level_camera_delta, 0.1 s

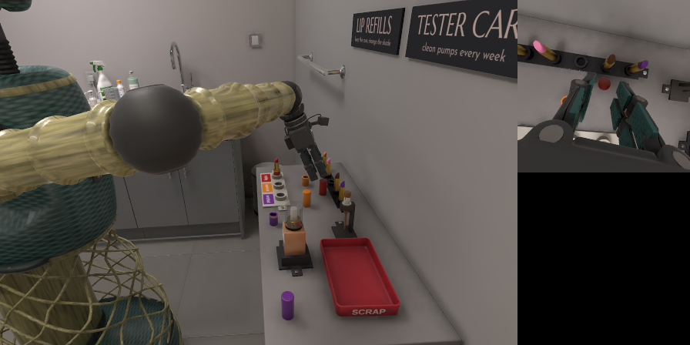R 151 389 802, 38 92 -5, -10 -1 -99, 35. Camera 473, -2 44 90, 100 5 0

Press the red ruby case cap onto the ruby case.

R500500499
